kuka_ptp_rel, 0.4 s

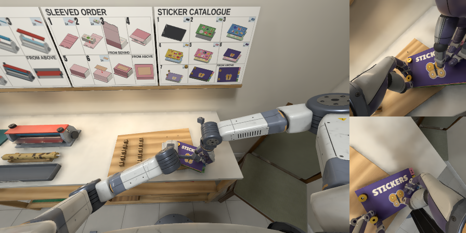R joints 90 42 -118 123 73 -69 167, 393 -122 50, -7 56 -82, 11 -82 -57, 12, tips 15 33 124, 24 61 125, 6 60 125, -10 40 66, -21 39 59. L joints 28 16 -65 120 -3 -99 63, 416 -11 46, 4 0 -100, -100 6 -4, 16, tips 15 -31 125, 24 -63 125, 6 -63 125, -10 -40 66, -21 -39 60. Torso joints 730. Base. Head -3 45. Camera 129 -3 623, 70 -3 -71, -4 -100 0

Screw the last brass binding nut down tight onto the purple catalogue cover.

R: GRIP(20.6)
L: PTP_REL {A1 0.63, A2 2.19, A3 0.20, A4 0.95, A5 3.45, A6 3.77, A7 -3.58}
L: GRIP(0.0)
L: SET_thumb({thumb_x 1.1, thumb_y -14.9, thumb_z -5.9})
L: SET_index({index_x -1.1, index_y 4.5, index_z -1.9})
L: SET_middle({middle_x 0.2, middle_y 3.4, middle_z -2.7})
L: SET_ring({ring_x 0.1, ring_y 0.0, ring_z -2.5})
L: SET_little({little_x 0.8, little_y 0.0, little_z -3.1})
